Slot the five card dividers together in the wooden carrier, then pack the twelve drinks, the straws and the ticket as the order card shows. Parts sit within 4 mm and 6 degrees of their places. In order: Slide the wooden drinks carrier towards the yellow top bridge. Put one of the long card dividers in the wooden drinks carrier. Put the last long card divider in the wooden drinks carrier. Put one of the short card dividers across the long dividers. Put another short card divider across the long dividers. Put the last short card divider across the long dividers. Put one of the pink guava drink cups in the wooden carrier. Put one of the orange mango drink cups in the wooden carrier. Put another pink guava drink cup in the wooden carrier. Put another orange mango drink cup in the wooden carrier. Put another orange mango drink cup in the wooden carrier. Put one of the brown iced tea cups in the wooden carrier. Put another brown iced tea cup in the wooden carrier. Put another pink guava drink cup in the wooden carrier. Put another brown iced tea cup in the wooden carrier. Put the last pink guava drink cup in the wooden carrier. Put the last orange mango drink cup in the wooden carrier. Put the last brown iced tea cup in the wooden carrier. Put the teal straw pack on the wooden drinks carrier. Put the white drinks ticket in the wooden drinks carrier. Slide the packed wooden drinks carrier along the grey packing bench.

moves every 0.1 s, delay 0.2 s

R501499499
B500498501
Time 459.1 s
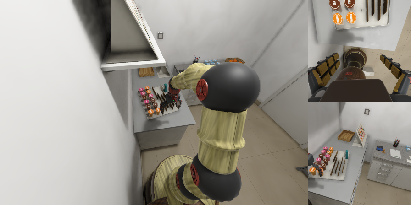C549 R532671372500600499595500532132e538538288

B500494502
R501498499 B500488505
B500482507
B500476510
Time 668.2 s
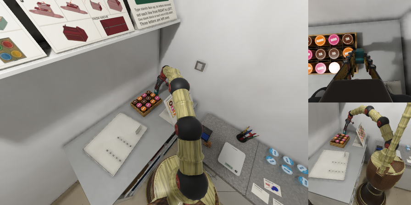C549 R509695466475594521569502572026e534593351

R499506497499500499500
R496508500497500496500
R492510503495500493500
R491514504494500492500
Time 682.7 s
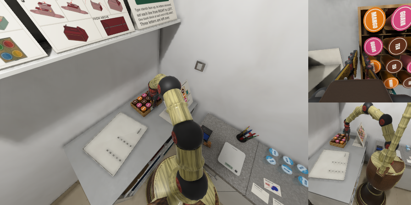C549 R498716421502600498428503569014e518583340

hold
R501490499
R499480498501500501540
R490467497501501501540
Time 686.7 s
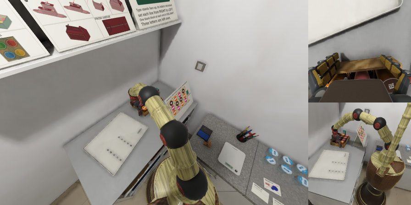C549 R454730415501600499434501575132e495597340

R517498516
R517498516
R518498516
R518498517
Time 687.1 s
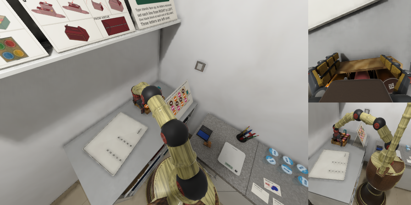C549 R459730420500600499433501575132e498599343

R518498517
R518498517
R518498516
R517498516
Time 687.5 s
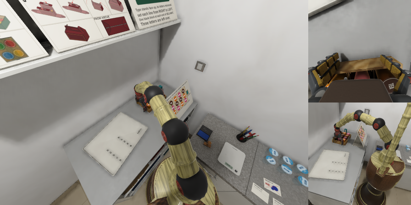C549 R466730427500600499433501575132e501602347

R518498516
R518498517
R518498517
R518498516
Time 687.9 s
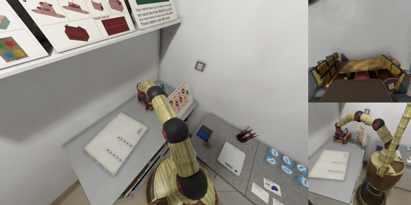C549 R471730433500600499433501574132e504605350

R518498516
R518498517
R518498517
R518498516
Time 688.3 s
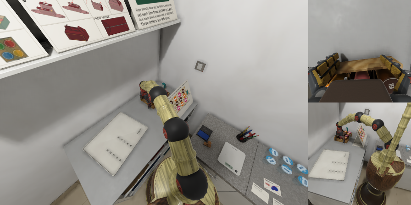C549 R476730438500600499433501574132e507608352

R518498516
R517498515
R516498514
R514498511
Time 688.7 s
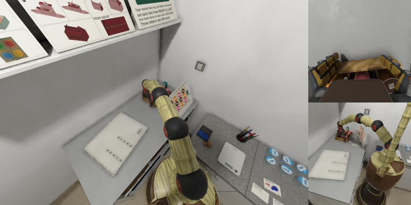C549 R481730444500600499433501574132e509612355

R511498509
R508498505
hold
hold
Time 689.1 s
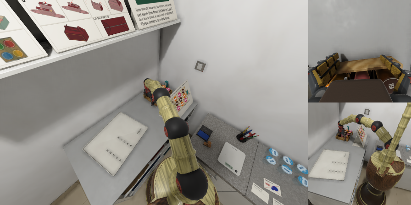C549 R485730448500600499433501574132e512615357

hold
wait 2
R500498497
R494497490
R486494480
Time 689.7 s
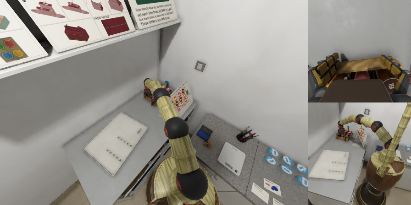C549 R485730448500600499433501575132e512615356

R480488472
R480478467
R484471465
R486465464
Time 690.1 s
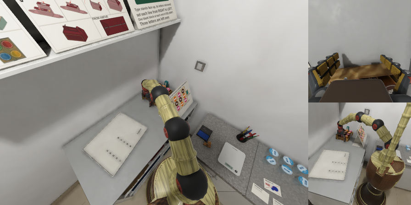C549 R478728439500600500434500575132e508608352

R487462464
R486461464
R487462464
R487464465
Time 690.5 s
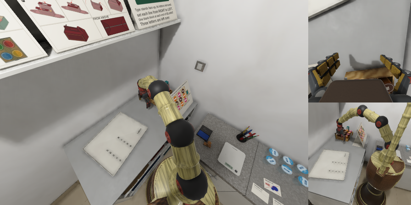C549 R472714425500600501434500575132e506590342

R489467468
R492475475
R495483484
R498491492
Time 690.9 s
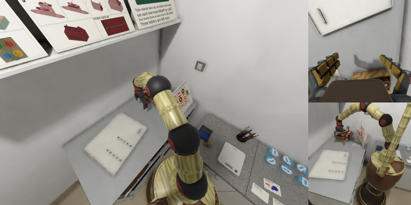C549 R467701412500600501434500575132e505576331

hold
hold
hold
hold
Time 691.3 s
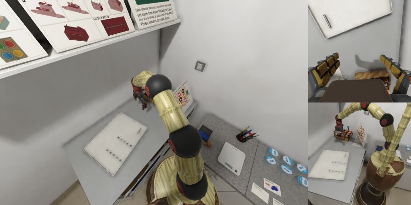C549 R465698409500600499434501575132e505572328

hold
hold
R502498499
hold
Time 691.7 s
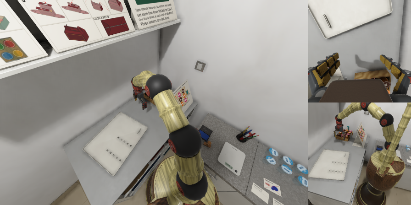C549 R466698409500600499434501575132e505572328

hold
hold
hold
hold
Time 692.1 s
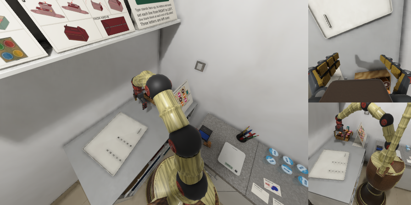C549 R466698409500600499434501575132e505572328

done
